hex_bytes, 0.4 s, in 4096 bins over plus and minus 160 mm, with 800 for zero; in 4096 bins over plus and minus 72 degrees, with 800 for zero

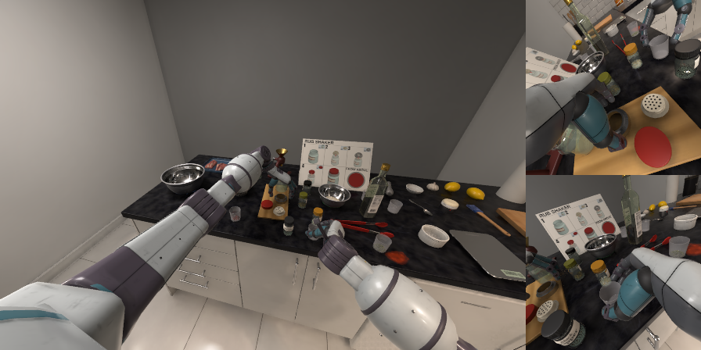R 232 591 529, -35 68 65, 88 0 48, 63, tips 21 16 154, 30 99 155, 6 99 154. L 101 589 773, 1 100 0, -99 1 11, 86, tips 22 -5 153, 30 -112 155, 6 -111 154. Base. Camera 1555, 0 51 86, 100 0 0

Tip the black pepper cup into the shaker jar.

80080080080080080078C8008008008008008008008008008008018F280280382C479800800800800800800800800800800800800
